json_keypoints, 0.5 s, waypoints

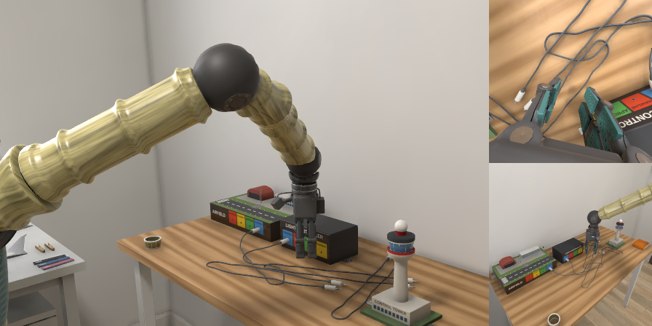R 771 -462 68, 0 1 -100, 82 58 1, 44. Camera -357 -1248 594, 74 64 -21, 65 -76 -5
{"arm": {"points": [770.3, -462.5, 188.2, 744.9, -480.0, 68.0, 796.8, -443.2, 68.5]}}

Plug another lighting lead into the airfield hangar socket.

{"arm": {"points": [745.1, -550.8, 174.8, 713.3, -553.9, 54.9, 776.6, -546.8, 54.8]}}
